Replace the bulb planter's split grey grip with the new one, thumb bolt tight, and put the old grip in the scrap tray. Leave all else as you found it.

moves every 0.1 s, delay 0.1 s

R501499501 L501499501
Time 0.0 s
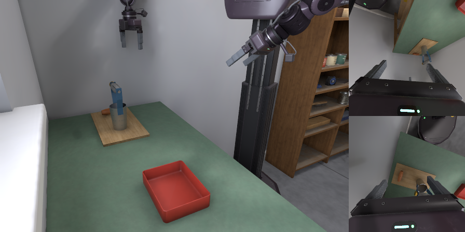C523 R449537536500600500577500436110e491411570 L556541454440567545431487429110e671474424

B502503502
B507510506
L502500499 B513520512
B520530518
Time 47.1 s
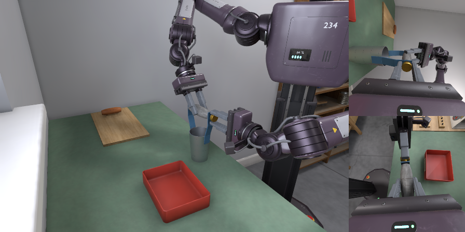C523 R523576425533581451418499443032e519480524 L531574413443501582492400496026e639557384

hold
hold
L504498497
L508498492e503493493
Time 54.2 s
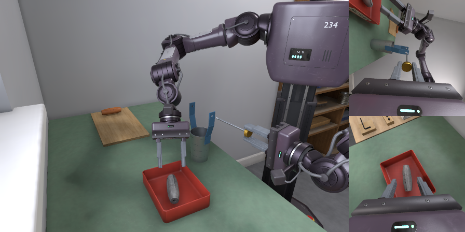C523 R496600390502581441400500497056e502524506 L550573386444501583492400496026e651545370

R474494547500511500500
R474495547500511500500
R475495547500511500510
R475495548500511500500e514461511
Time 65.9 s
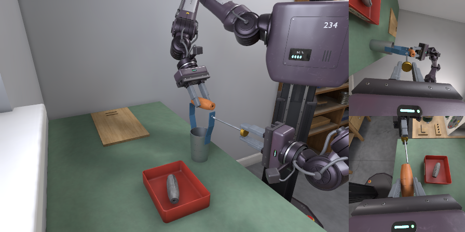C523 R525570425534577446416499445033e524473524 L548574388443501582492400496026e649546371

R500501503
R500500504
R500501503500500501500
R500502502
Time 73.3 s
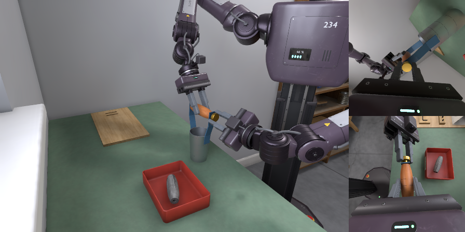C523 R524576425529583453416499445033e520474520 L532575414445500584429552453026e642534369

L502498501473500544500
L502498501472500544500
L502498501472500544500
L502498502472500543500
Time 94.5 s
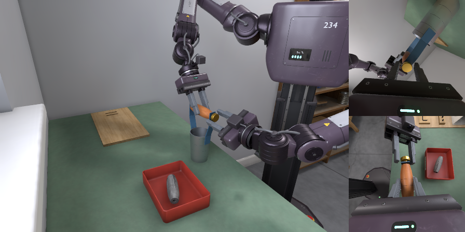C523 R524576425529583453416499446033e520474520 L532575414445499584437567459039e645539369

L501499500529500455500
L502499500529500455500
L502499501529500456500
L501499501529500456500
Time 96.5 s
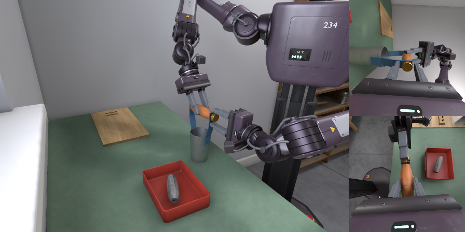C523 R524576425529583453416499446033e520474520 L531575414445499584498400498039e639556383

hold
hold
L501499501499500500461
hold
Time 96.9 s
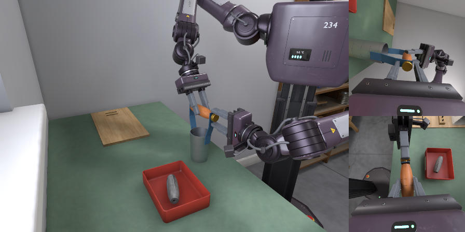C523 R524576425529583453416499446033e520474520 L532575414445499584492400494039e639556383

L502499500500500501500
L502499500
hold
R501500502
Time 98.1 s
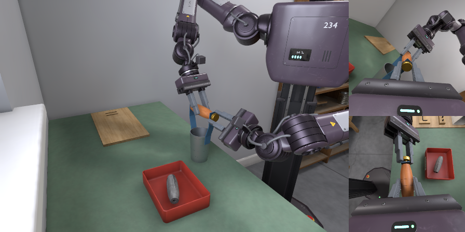C523 R524576425530583453416499445033e520475520 L531575414445499584573450547026e644552377

L502499500472500543500
L502499500471500543500
L502499501471499543500
L502499500472500544500
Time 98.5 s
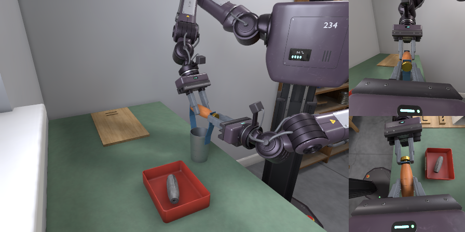C523 R524576425530583453416499445033e520474520 L531575414445500584580528553026e646549374

L502499500472500544500
L501499500472499543500
L502499501472499543500
L502499501471499544500
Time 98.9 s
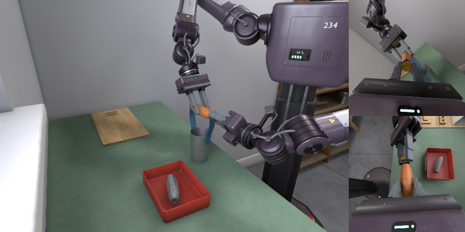C523 R524576425530583453416499445033e520474520 L531575414445499584539588526026e647545371

L502500500472500544500
L501500500472500543500
L501500500472499543500
L502500501472499543500
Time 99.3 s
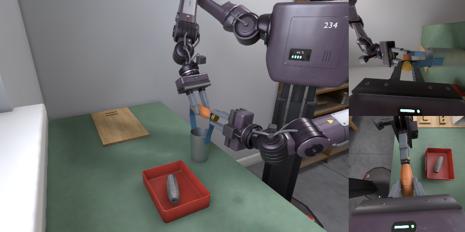C523 R525576425530583453416499445033e520474520 L531574414445500584474595483026e646541370

L502500501472500543500
L502500501472500543500
L501501501472500544500
L501501500472500544500
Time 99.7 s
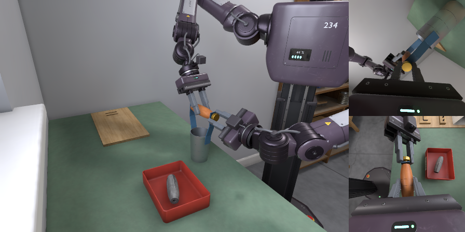C523 R525576425530583453416499445033e520474520 L531574414445499584425543451026e643537369

L502501501471500543500
L502501501471500543500
L501501500471500543500
L501501500472499542500
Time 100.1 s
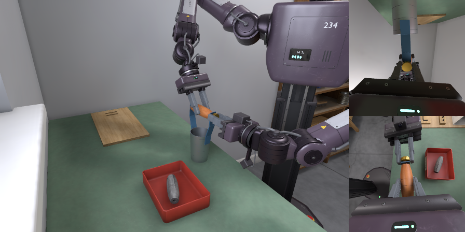C523 R525576425530583453416499445033e520475520 L532574414445499584422465449026e640534370

L501501500472499543500e485495507
L501501500471499543500
L501501500471499543500
L501501500471499543500
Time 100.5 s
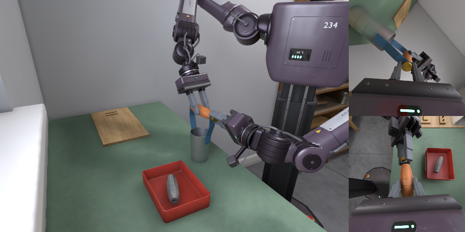C523 R525576425530583453416499445033e520474520 L532574415445499584466409477026e634531373

L501500500473499541500
L501500500483500526500
hold
L501500500498500502500
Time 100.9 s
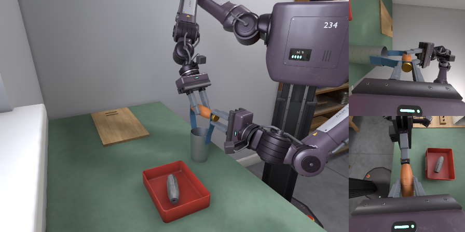C523 R525576425530583453416499445033e520474520 L532574414445499584503400501026e631531374

hold
L501500501498500502500
L501501501492500512500
L501501500486500521500
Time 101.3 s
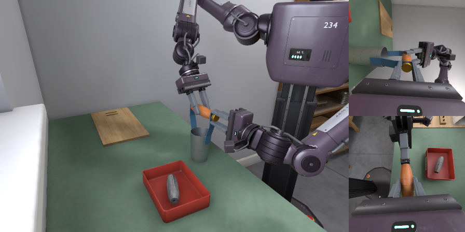C523 R525576425530583453416499445033e520474520 L532574414445499584511401506027e631531375

L501501500489500515500
hold
hold
L501501501499500501521
hold
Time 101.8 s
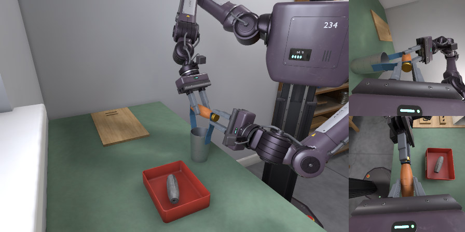C523 R525576425530583453416499445033e520474520 L532574414445499584524404515026e630531376

hold
L501500501
hold
hold
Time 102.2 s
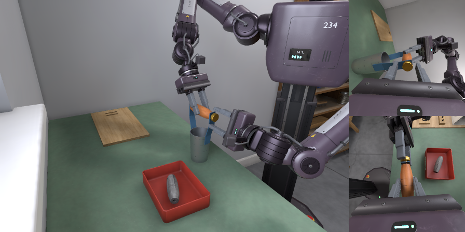C523 R524576425530583453416499446033e520474520 L531575414445499584525404515047e630531376

hold
hold
R501497501 L507499492
R501494501 L514499481
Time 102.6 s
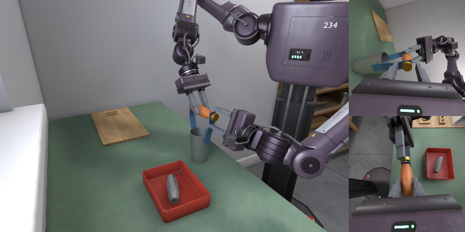C523 R524576425530583453416499446033e520474520 L532575413446499584525404515047e630531375

R501490501500501501500 L520499472
R499486501499502500500 L523499469
R496484503499504500500 L521499474
R492485506500507500500 L515500482e514508495
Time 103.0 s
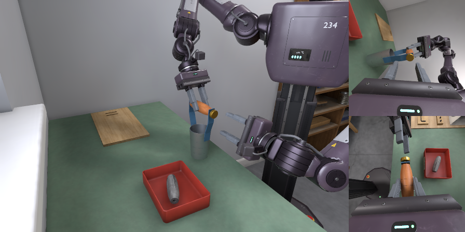C523 R523571426527584452414499449033e524472523 L541575400445499584525404515047e637533371

R487487509500511500500 L508499492
R483489511499514500500
R479493513499518500500
R475497515500521500500
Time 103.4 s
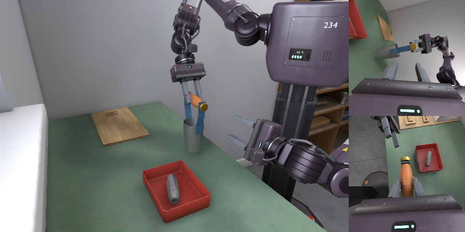C523 R515568430517583447405499469033e532469528 L542575398445499584525404515047e640534370

R471498517500524500500e512505514 L502499501
R469498519500526501500e512510517
R468498520500528501500e511509515
R468498521500530500500e508513515 L502499501
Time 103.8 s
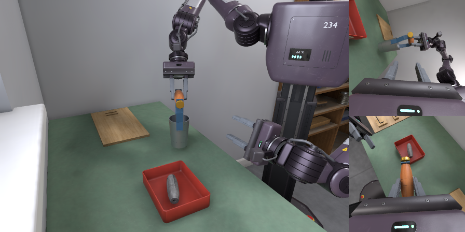C523 R501568438494583445400499508033e538471535 L542575398445499584525404515047e640534370

R468498521500530500500e505511511
R469498521499529501500
R470498521500529501500
R470497520500530500500
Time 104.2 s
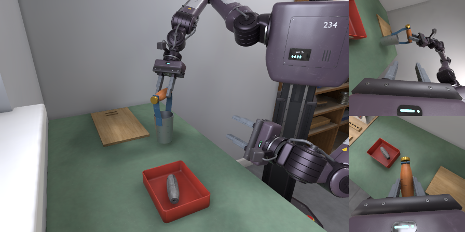C523 R486568448471583453415499552033e541474538 L542575398445499584525404515047e640534370

R471497520500530500500
R472498520500529501500
R473498520500529501500
R474498520500530501500
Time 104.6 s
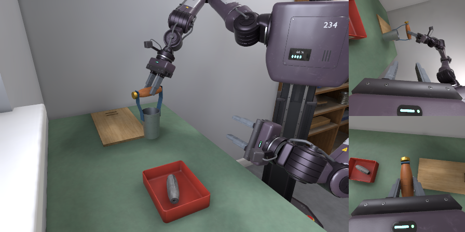C523 R473568456453583471447499585033e536474535 L542575398445499584525404515047e640534370

R474497519500530501500
R475497519500530500500
R477498519500530500500
R478498519500530501500
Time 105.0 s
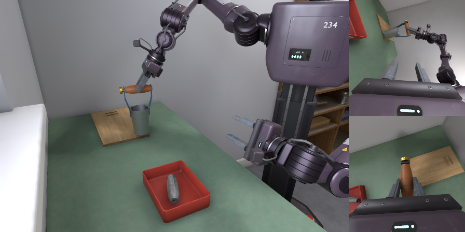C523 R461568465445584496491499600033e526476529 L542575397445499584525404515047e640534370

R478498519500530501500
R479497519500530501500e474512477
R480498519500530500500e477504471
R481498519500529500500e480497465
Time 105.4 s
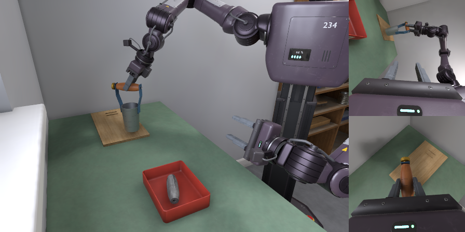C523 R450568473449584521537499593033e516479519 L542575398445499584525404515047e640534370

R483497518501528501500e483493462
R484497516501527501500e486491460
R486497514500525501500e489492460
R488497513500522501500e491495462
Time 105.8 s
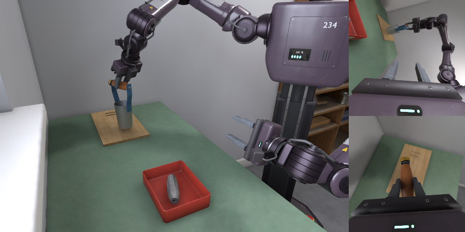C523 R442568480463584540572499570033e510475503 L542575397445499584525404515047e640534370

R491496511500519501500e493497466
R493497509500515501500e494500470
R495497507501511501500e495502476
R497498505501508501500e495503481
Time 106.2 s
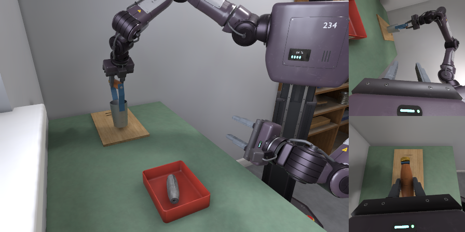C523 R438568484473583548587499550033e508474491 L542575397445499584525404515047e640534370

R500502503500505501500e496503485
R501507503500503500500
R501508502e496506490
R501507501e496505492
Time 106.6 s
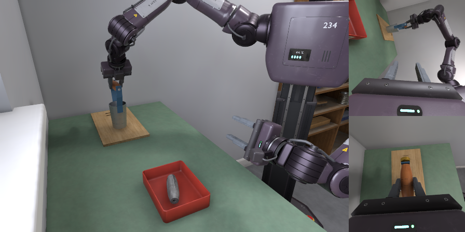C523 R437571485476583550589499545033e507476487 L542575397445499584525404515047e640534370

R502504501e497504494
R502502501
R503501501
hold
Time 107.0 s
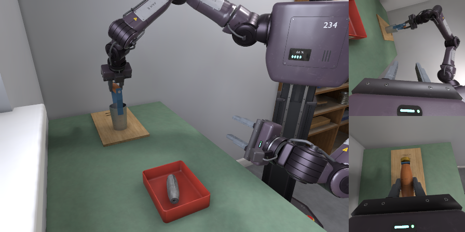C523 R437573485475583550589499545033e506476487 L543575397445499584525404515047e640534370

hold
R501501501499500500537
hold
hold
hold
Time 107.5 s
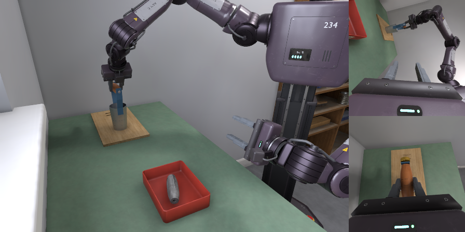C523 R437573485475583550589500545033e506476487 L543575397445499584525404515047e640534370

hold
R502500501
hold
hold
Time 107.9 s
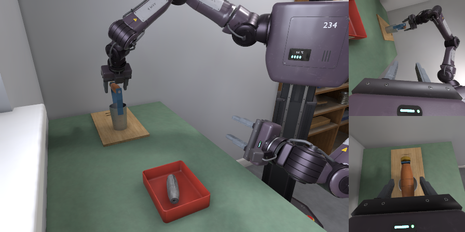C523 R437574485475583550589499545070e506477487 L542575398445499584525404515047e640534370

R502497500
R504492497
R506484492
R508475486e507487487
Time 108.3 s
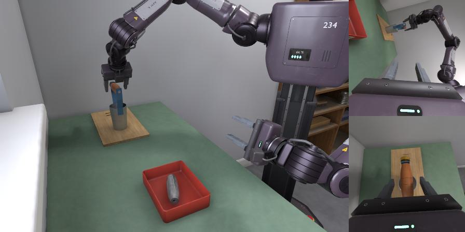C523 R438571483475583550589499545070e507475487 L542575397445499584525404515047e640534370

R511468482e511481480
R512467482e512482481
R510469483e509487485
R508476487
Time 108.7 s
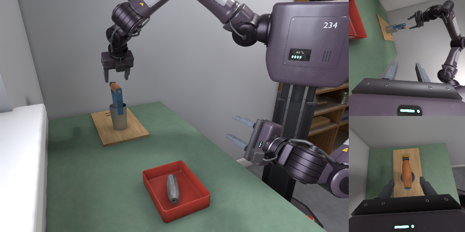C523 R442557475475583550589500545070e513466481 L543575397445499584525404515047e640534370

R506484492
R503492497
hold
hold
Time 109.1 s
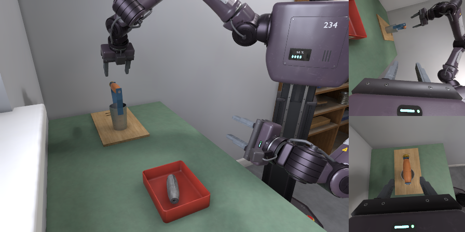C523 R443553472475583550589499545070e514465480 L542575398445499584525404515047e640534370

hold
hold
hold
hold
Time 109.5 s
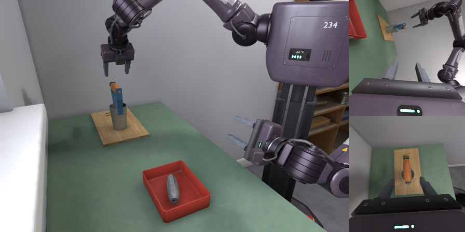C523 R443553472475583550589499545070e514465480 L542575397445499584525404515047e640534370

R502499501
hold
hold
hold
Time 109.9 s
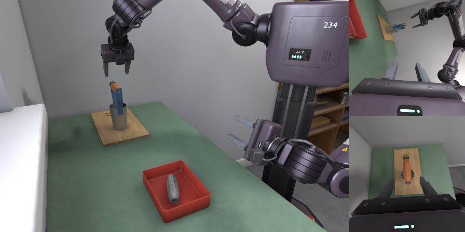C523 R443553472475583550589499545070e514464480 L542575397445499584525404515047e640534370

done
